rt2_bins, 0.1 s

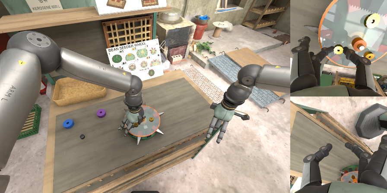R 476 -359 140, -1 0 -100, -90 43 1, 34, tips 0 -27 145, 23 102 129, 0 25 147, -23 101 131. L 501 49 85, 1 1 -100, 55 -83 -1, 19, tips 0 19 145, 23 -79 145, 0 -18 146, -23 -78 145. Base. Head 0 48. Camera 133 -3 729, 67 0 -75, 0 -100 0

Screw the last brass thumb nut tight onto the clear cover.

0 128 128 128 128 128 128 187 128 128 128 128 128 128 128 128 128 128 128 128 128 128 128 127 129 88 246 128 128 128 128 128 128 128 128 128 128 128 128 128 128 128 128 128
